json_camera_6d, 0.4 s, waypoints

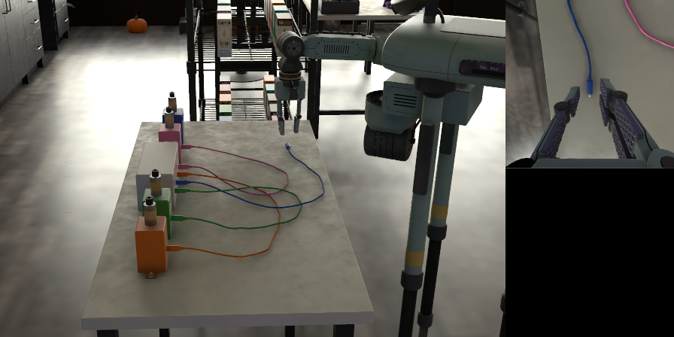R 107 -124 2077, 0 91 42, -100 4 -8, 30. Base. Camera 793, 0 -92 -40
{"arm": {"position": [0.107, -0.124, 2.077], "rotation": [0.090, 0.419, -0.903, -0.996, 0.038, -0.082], "gripper": 0.030}, "base": [0.000, 0.000, 0.000]}

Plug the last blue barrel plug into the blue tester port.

{"arm": {"position": [0.107, -0.075, 2.102], "rotation": [0.083, 0.420, -0.904, -0.997, 0.029, -0.078], "gripper": 0.024}, "base": [0.000, 0.000, 0.000]}
